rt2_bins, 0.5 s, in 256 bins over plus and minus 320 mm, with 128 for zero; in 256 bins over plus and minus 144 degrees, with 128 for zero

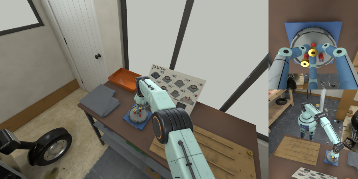R 486 505 87, 0 1 -100, -51 -86 -1, 19, tips 0 -17 147, 15 8 146, -16 8 146. Base. Camera 36 256 776, 59 40 -70, 56 -83 0

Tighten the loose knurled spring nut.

0 128 128 128 128 128 128 204 128 125 128 130 129 128 126 129 128 128 128 128
